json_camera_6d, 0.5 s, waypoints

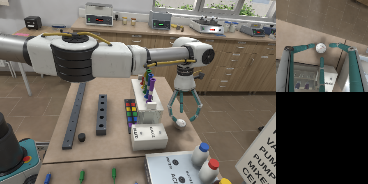R 194 104 697, 10 86 50, -10 51 -86, 62, tips 0 -38 199, 32 18 200, -32 19 199. Base. Camera 526, 10 -83 -55
{"arm": {"position": [0.194, 0.104, 0.697], "rotation": [0.990, -0.032, -0.139, -0.104, 0.506, -0.856], "gripper": 0.062, "thumb": [0.000, -0.038, 0.199], "index": [0.032, 0.018, 0.200], "middle": [-0.032, 0.019, 0.199]}, "base": [0.000, 0.000, 0.000]}

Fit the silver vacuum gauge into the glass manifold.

{"arm": {"position": [0.189, 0.141, 0.722], "rotation": [0.989, -0.036, -0.141, -0.104, 0.507, -0.855], "gripper": 0.062, "thumb": [0.000, -0.037, 0.199], "index": [0.031, 0.018, 0.200], "middle": [-0.031, 0.018, 0.199]}, "base": [0.000, 0.000, 0.000]}
